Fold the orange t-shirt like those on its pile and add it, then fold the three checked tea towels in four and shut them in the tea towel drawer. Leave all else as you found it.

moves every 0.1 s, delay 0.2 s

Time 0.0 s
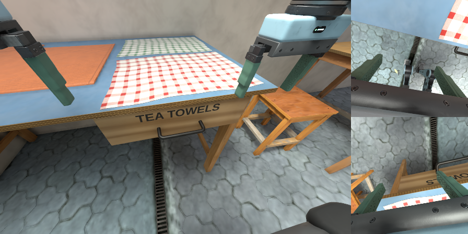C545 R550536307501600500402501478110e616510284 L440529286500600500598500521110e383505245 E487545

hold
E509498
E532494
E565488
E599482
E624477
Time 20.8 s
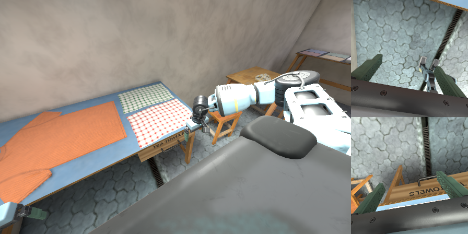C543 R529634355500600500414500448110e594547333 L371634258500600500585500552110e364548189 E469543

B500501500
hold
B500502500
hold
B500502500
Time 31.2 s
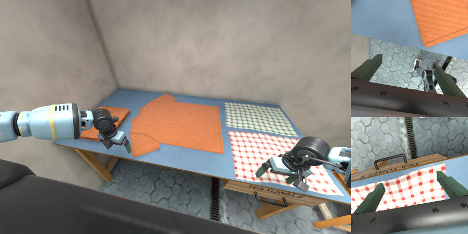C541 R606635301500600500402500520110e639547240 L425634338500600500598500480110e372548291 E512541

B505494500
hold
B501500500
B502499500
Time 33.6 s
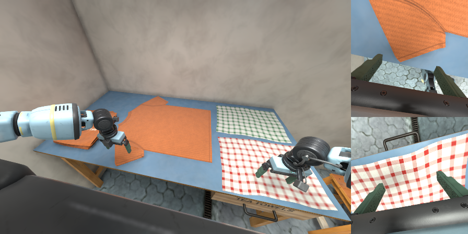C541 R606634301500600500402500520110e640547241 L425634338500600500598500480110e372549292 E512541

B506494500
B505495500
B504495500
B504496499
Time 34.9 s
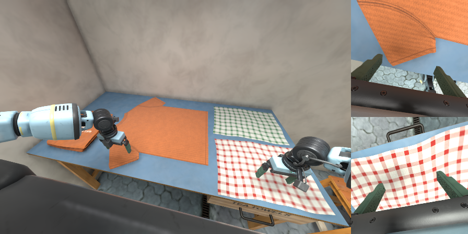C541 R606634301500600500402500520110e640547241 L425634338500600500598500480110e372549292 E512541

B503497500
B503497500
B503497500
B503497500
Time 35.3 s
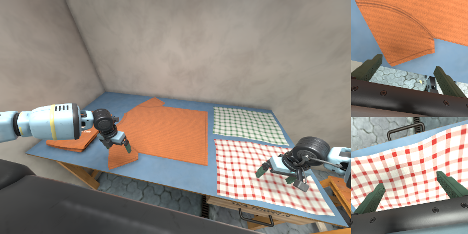C541 R606635301500600500402500520110e640547241 L425634338500600500598500480110e372549292 E512541

B504496500
B504496500
B503496500
B503497500
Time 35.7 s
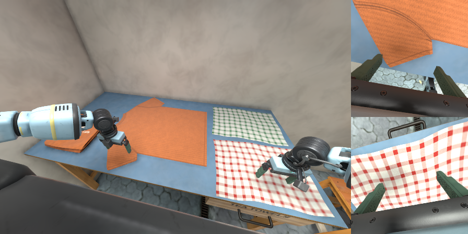C541 R606634301500600500402500520110e640547241 L425634338500600500598500480110e372549292 E512541

B503498500
B502498500
B501498500
B501499500
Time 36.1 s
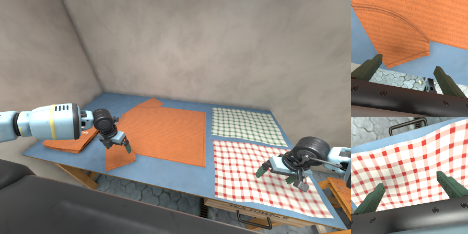C541 R606634301500600500402500520110e640547241 L425634338500600500598500480110e372549292 E512541

hold
hold
E500501
E503514
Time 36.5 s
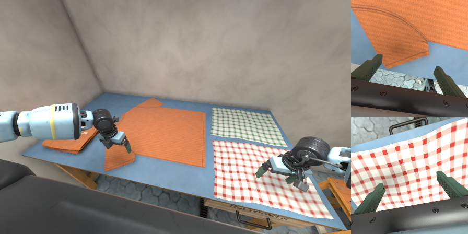C541 R606635301500600500402500520110e639547241 L425634338500600500598500480110e372549292 E512541

E507536
E511553
E511551
hold
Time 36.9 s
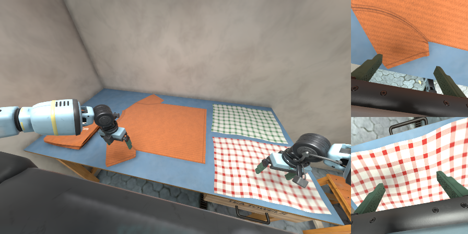C544 R607633300500600500402500521110e640546240 L426633339500600500598500479110e373547294 E512544

hold
hold
hold
hold
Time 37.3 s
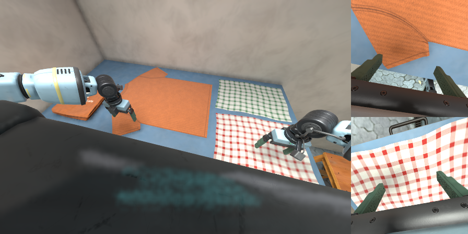C554 R609630299500600500403500525110e640543237 L430630345500600500597500475110e375544301 E514554

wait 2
R488500505500500500497 L499500500500500500497
R473500510 L498500499500500500493
R460501515500500500495 L497501498
R453501518500500500489 L496502498500500500495
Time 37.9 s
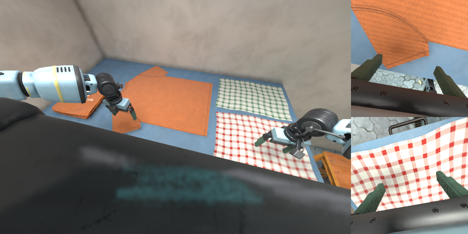C554 R608630299500600500403500525107e639543238 L430630345500600500597500475109e375544301 E514554

R451501520e480501542 L495502497
R452502520500500500495e477501541 L494502497500500500495
R454503518e476503538 L493503496
R456503517500500501494e475505535 L493504496500500500495
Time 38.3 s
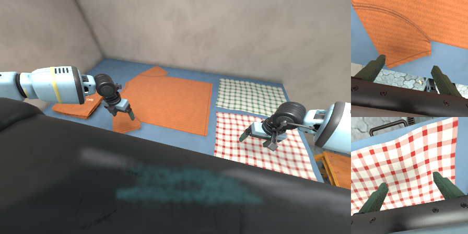C554 R589630307500600500403500525096e633544253 L429630344500600500597500475098e374544300 E514554

R458504517e474506532 L493506495
R460503517500500500495 L492505496500501500495
R462504517 L491506496
R463507516500500500494 L491507495500500500496
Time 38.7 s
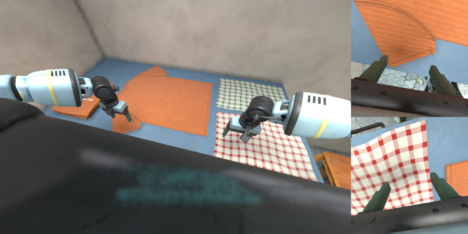C554 R570632315500600499403500525085e622546269 L426632342500600500597500475088e372545297 E514554

R465506516 L491507495
R467507515501500501493 L491508494500500500493
R469508515 L490510494
R470511514500500500491 L489512495500500500487
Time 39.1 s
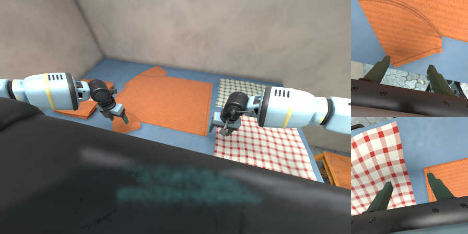C554 R555634322501600499403501526074e610549280 L422635340500600500597500475079e371546295 E514554

R473521514 L489520495
R476531513501500500496 L488528493499500500495
R482530510 L490527494
R488521506 L493519496
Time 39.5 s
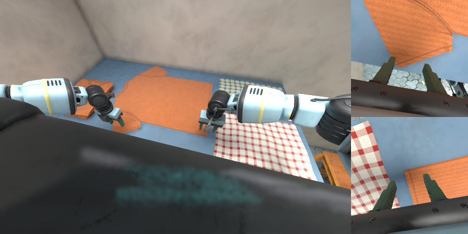C554 R542640329500600499403501526058e598555287 L418641338500600500597500475059e369547293 E514554

R495511503 L497510498
hold
L500500500
R500500500
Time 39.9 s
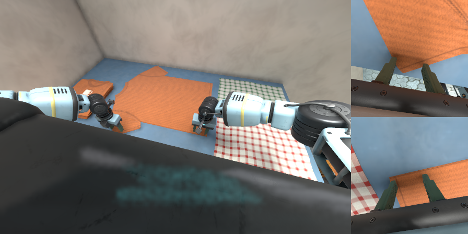C554 R537650331500600500403500526054e590561289 L414650336500600499597500475054e370550293 E514554

R500501500
R502502500 L500501500
R504503500 L500503500
R505503501 L500504501501501499500
R505504501499501501500 L500504501
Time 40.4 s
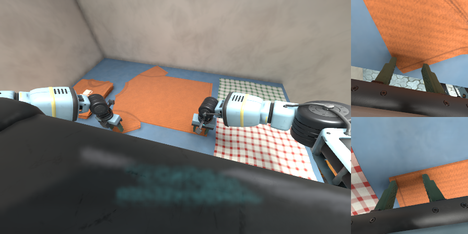C554 R537650332500600500403500526054e590562289 L414650336500600499597500475054e370550293 E514554

R504504501 L499504500
R503504500500500500500 L500505500
R502505500 L500505500
R501506500 L500506500
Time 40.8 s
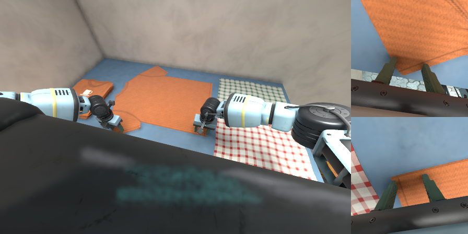C554 R539652332500600499404500526054e591563288 L414652336501600500596500474054e370550293 E514554

R501506500 L500506500
R500506500 L500505500
R500506500 L500505500
R500500500 L500500500
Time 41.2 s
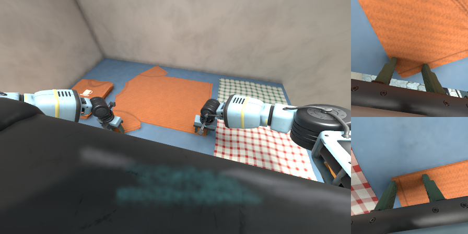C554 R539654332500600500403500526054e591564288 L414654336500600500596500474054e371551294 E514554

hold
hold
hold
hold
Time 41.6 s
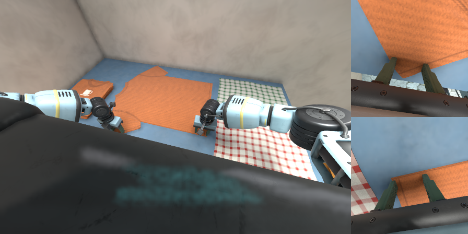C554 R539654332500600500403500526054e591564288 L414654336501600500596499474054e371551294 E514554

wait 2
R500501500 L500501500
R500502500 L500502500
R500503500
L500502501
L500503501
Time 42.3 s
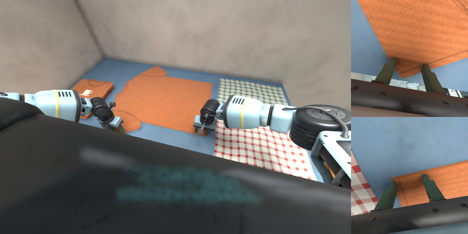C554 R539654332500600500403500526054e591564288 L414654336501600500596499474054e371552294 E514554

R500503500500500501493 L500503500500500500493
R499503500
R498503501500500500490 L500502500500500501490
R496503501500500500495 L499502501500500501495
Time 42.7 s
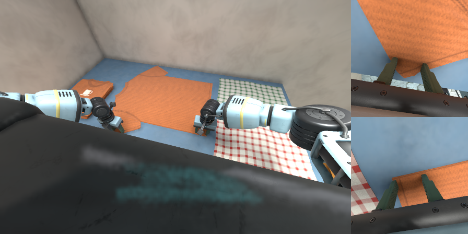C554 R540654332500600500404500526047e591564288 L414654336501600500596499474047e371552295 E514554

R496502501500500501496 L499503501500500500497
R496502501
R496502501500500501490 L499502500500500501490
R496503501
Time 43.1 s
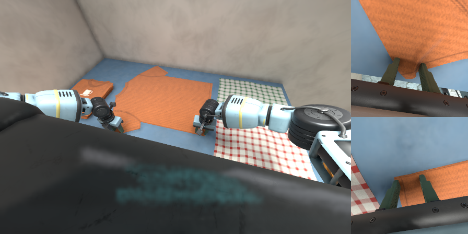C554 R539654332500600500404500526037e590564289 L414654336501600500596499473042e371552295 E514554

R496503501500500501494 L500503500500500500490
R496502500 L499503500500500500490
R496502500500500501494 L499503500500500500490
R496503500
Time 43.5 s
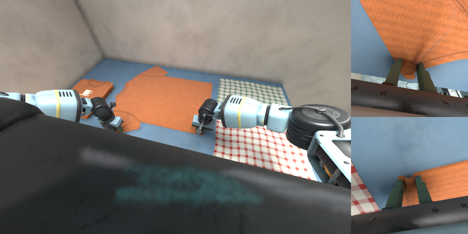C554 R537654333500600500404500526026e589564289 L414654336501600500596499473032e371552295 E514554

R496503501500500500495 L499502500500499501490
R496502501 L499503500500499501490
R496502501499500500494 L499503500500500500490
R496503501 L498503500500500500491
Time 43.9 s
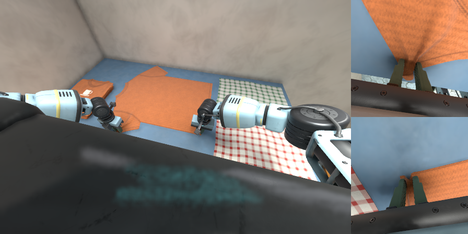C554 R536654333500600500404500527016e588565289 L414654336500600500597500474023e371552295 E514554

R496503501500499501497 L498503500500500501494
R496502500
R496502500
R496503501
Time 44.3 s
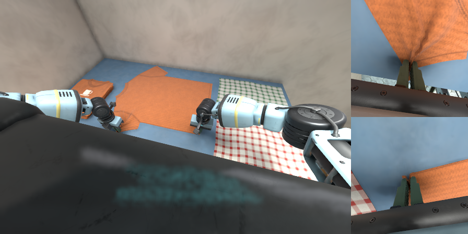C554 R535654334500600500403500526006e587565290 L414654337500600501597500474006e371552295 E514554

R496503501 L499503499500500500500
hold
hold
hold
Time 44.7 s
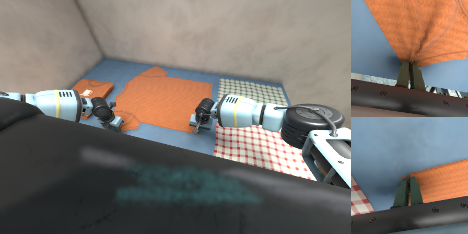C554 R534654334500600500403500526006e586565290 L414654337501600501597500474006e371552295 E514554

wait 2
R498498495 L497500495
R496495490 L495497490499500501500
R495495485 L494496485
R495497482500500500495 L494497481
R495500479 L495499478499500500500
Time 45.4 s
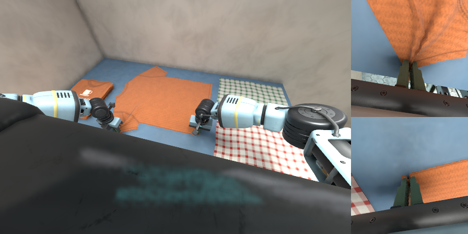C554 R533653331500600500403500526006e587564289 L414654334500600500597500474006e369551292 E514554

R494500478 L494500478
R494500478 L494501478
R494500478 L494501478
R494501478 L494500478
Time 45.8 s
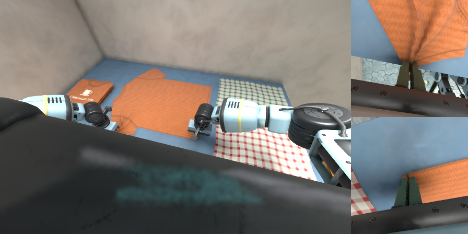C554 R531653323500600500403500526004e590563289 L411653326500600500597500474006e365550287 E514554

R494501477 L494500478
R494500477 L494500477
R494500477 L494500476
R494500476 L493500476
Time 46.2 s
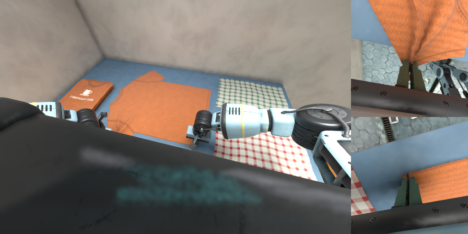C554 R528652314500600500403500526004e591563288 L409653317500600500597500474006e362550280 E514554

R494501475 L493501476
R494501476 L494500476
R494500475 L494500475
R494500475 L493500474
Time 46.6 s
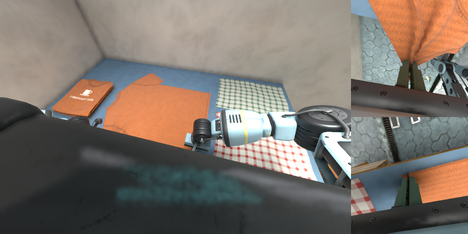C554 R526652304500600500403500526004e592564287 L406653307500600500597500474006e359548272 E514554

R493500474 L493500474
R492500473 L493500474
R493500473499500500500 L493501473
R493500473 L493501472
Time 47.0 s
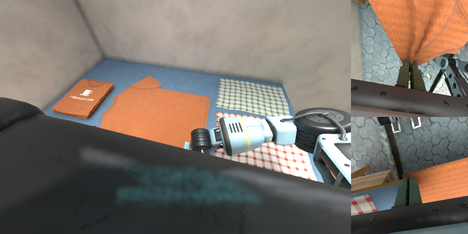C554 R523652293500600500403500526004e592566287 L403652296500600500597500474006e356546264 E514554

R493500474 L493500473
R494500478 L494499478
R496501484 L495500485
R498501492e497500501 L498500492
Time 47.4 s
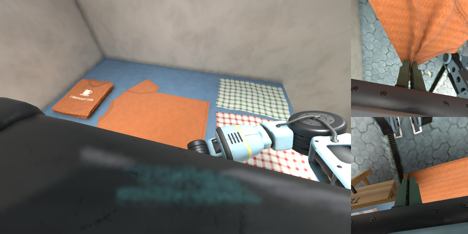C554 R520652282500600500403500526004e590569287 L400652284500600500597500474006e355542256 E514554

hold
hold
R500500500
hold
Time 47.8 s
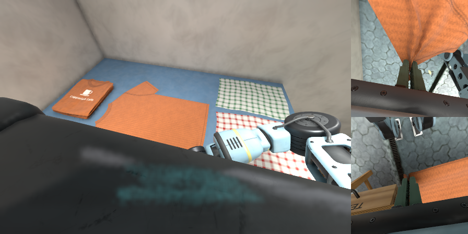C554 R518652278500600500403500526004e589570287 L399652280500600500597500474006e355541253 E514554

hold
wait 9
R500497500499500500500 L500493501498500500500
R501493501497500501500 L500484502496500501500
R502489502495500501500 L501476504493500502500
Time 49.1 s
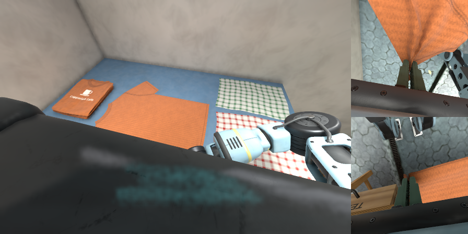C554 R518652278500600500403500526004e589570287 L399652280499600500597500474006e355541254 E514554

R502488502494500501500 L502472506492500502500
R501488503494500501500 L503471508491500502500
R501488504494500501500 L503472510491500502500
R502488506494500502500 L503472513491500502500
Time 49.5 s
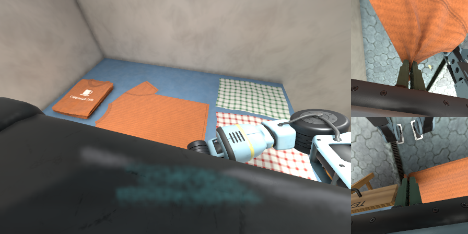C554 R519648278498600493403500526004e591567287 L399643282498600491597500474006e354539251 E514554

R502489507493500502500 L504473516491499503500
R502490508493500502500 L505475519491499503500
R502491509494500501500 L505477521491500503500
R502491510494500501500 L505479522492500502500
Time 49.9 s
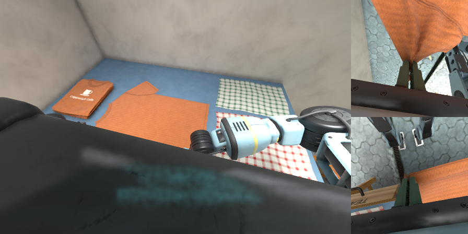C554 R520643281496599484404500526004e594564287 L401631287494597478597500474006e355539255 E514554

R502492510495500502500 L506481523493500502500
R503492510495500502500 L507482525494500502500
R503493511495500501500 L507483526494500502500
R503495512495500501500 L507486527494500502500
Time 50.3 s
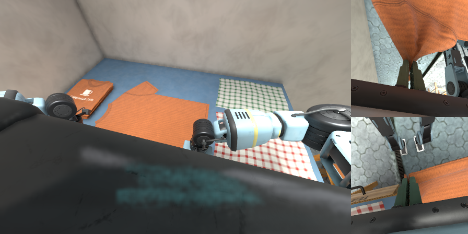C554 R521639284493597475404500526004e596562287 L403622296491594466597500474006e357543265 E514554

R502496512495499501500 L507490528494500501500
R503497512495500501500 L508493529496500501500
R503497512496500502500 L508494529498500501500
R503498513496500501500 L508495530498500501500
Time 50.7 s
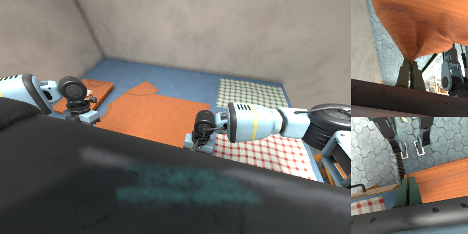C554 R522637289492594468403500526004e596561287 L406615308489590458597500474006e361546278 E514554

R503499513496500501500e496498502 L508497530498500501500
R503499513496500501500 L508498531
R503499513496500501500 L507499531499500501500
R503501512496500501500 L508502530498500501500e519503526
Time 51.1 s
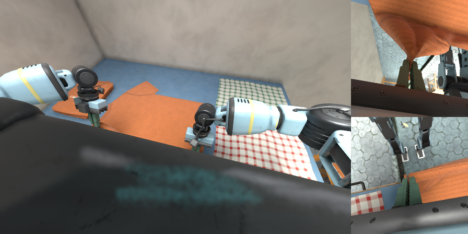C554 R523636295490592462403500526004e595562287 L410613321488588455597500474006e367549289 E514554

R503502513497500501500 L508504530498500501500e521502526
R504503513496500501500 L508507530498500500500
R503503513496500501500 L508509530
R503505511496500501500 L507512528499501501500
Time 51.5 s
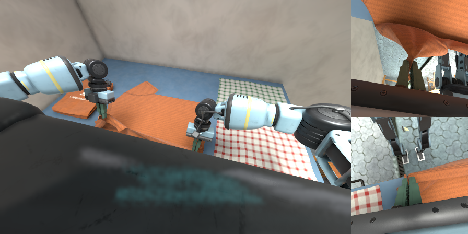C554 R524636300488589457404500526004e593562288 L413614334487587452597500474006e375550300 E514554

R503505512497500501500 L507512527
R503506512496500501500 L507515527
R502507511496499501500 L507518527502500500500
R502507511496500501500 L506520525
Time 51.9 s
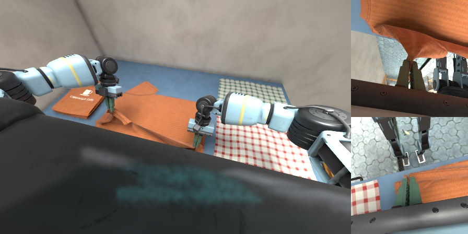C554 R526638306487586452404500526004e590565288 L416618346487586450597500474006e385553310 E514554

R502508511496500501500 L506521524503500499500
R503510509496500501500 L506524522504500499500
R502510508496500501500 L505526519504500499500
R502510507495500501500 L504528516505500499500
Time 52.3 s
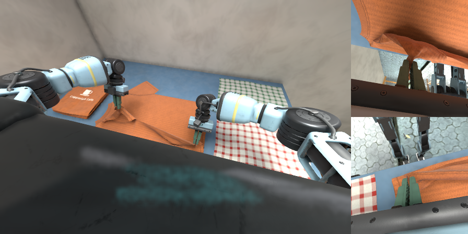C554 R527641311485583446403500526004e585568289 L419627357487587452597500474006e396558316 E514554

R501511506495500501500 L504529514505500499500
R501512505496500501500 L503531511505500499500e514511503
R501512503496499501500 L502530508505500499500
R501510501496499501500 L501524504505500499500
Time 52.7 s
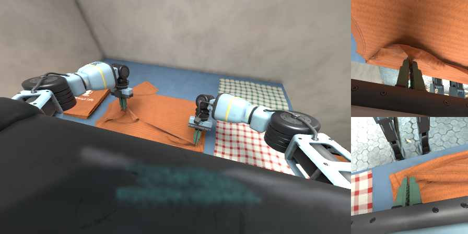C554 R528645314484578440404500526004e578572290 L421638365489590458597500474006e405564319 E514554

R500506500 L500517502
R500503499499500500500 L500509501
L501503500501500500500
L500500500
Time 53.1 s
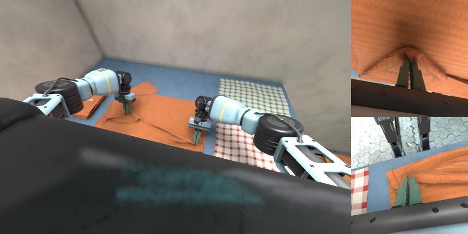C554 R528649314483575436403500526004e572576289 L422649367490592463597500474006e408568319 E514554

hold
hold
hold
hold
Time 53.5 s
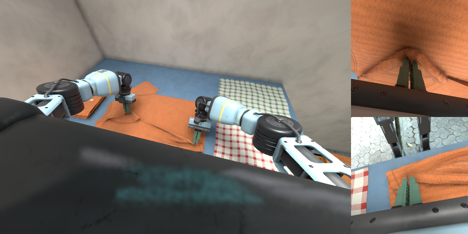C554 R528650314483575436403500526004e571576289 L422650367490593464597500474006e408568319 E514554

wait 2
R500501499 L500500499 B501500500
R499501497 L499500497 B503500500
R499500495 L499501495 B505500500
R499500494 L498501494 B507500500
R498500493 L498500492 B509500500
R497500491 L497500490 B510500500
